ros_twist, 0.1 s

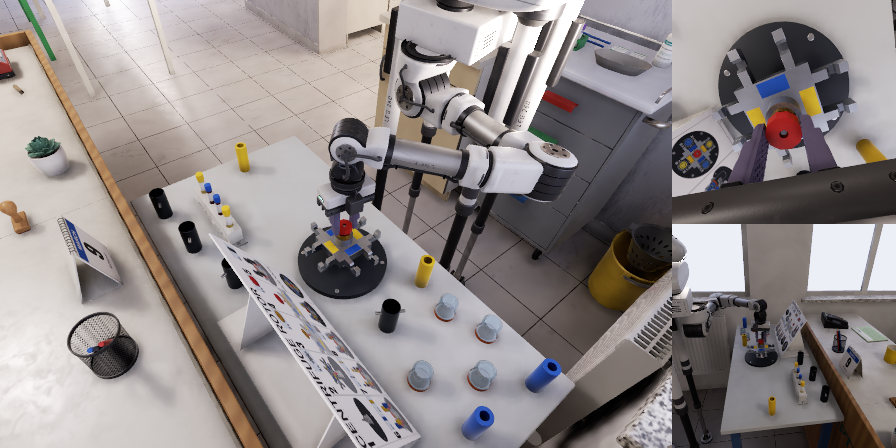R 581 62 130, 0 0 -100, -95 33 0, 34. Base. Camera 1035 432 774, -51 -44 -74, -68 74 2

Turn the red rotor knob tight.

twist: {linear: {x: 0.005, y: 0.008, z: -0.001}, angular: {x: 0.02, y: -0.03, z: -2.01}}
gripper: {position: 0.026}
cmd_vel: {linear: {x: 0.000, y: 0.000}, angular: {z: 0.00}}
